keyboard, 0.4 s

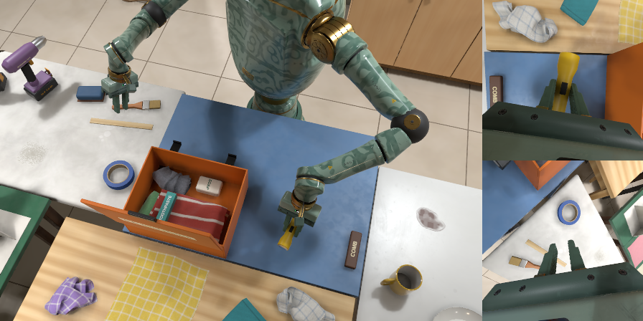R -426 1158 835, -18 94 -30, -64 -34 -69, 22. L 126 1214 420, -18 93 -33, -88 0 47, 26. Base. Camera 1368, -2 88 48, 100 2 0

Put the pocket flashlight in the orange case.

L> a61 r24 w21 q3 x5
